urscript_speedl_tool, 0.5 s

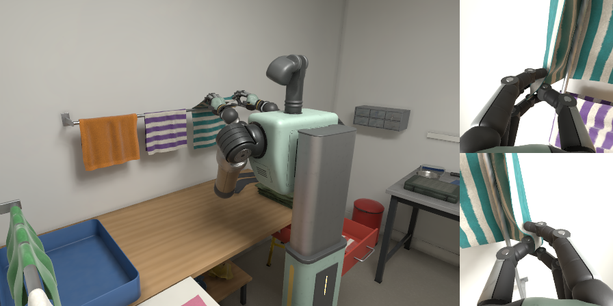R 40 166 1618, -78 -23 59, 19 -97 -13, 0, tips 0 0 143, 23 -10 142, 0 13 150, -23 -12 139. L -107 168 1487, -47 -24 85, -12 97 20, 0, tips 0 0 142, 23 8 143, 0 -12 150, -23 11 140. Base. Camera 1550, 0 30 95, 100 -1 0

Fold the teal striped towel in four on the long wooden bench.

speedl(in_tool([0.008, 0.158, 0.013, 0.00, 0.00, 0.00]), a=5) # right
rq_move(255) # right
set_thumb([0.000, 0.000, 0.000]) # right
set_index([0.000, 0.000, 0.000]) # right
set_middle([0.000, 0.000, 0.000]) # right
set_ring([0.000, 0.000, 0.000]) # right
speedl(in_tool([0.003, -0.156, 0.016, 0.01, -0.01, -0.01]), a=5) # left
rq_move(254) # left
set_thumb([0.000, 0.000, 0.000]) # left
set_index([0.000, 0.000, 0.000]) # left
set_middle([0.000, 0.000, 0.000]) # left
set_ring([0.000, 0.000, 0.000]) # left
set_base([0.000, 0.000, 0.000])
